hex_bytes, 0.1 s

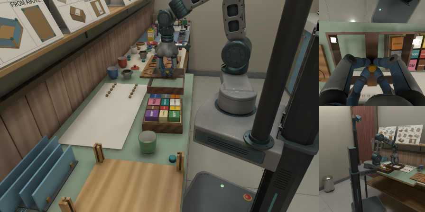R 29 441 1009, 0 100 1, -80 0 -60, 17, tips 0 -18 156, 19 0 156, 0 18 157, -18 0 156. Base. Camera 600, -1 54 84, 100 2 0

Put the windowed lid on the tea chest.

8CA8C77F97F38067E9FC0800800800800800800800800800800800800800800800
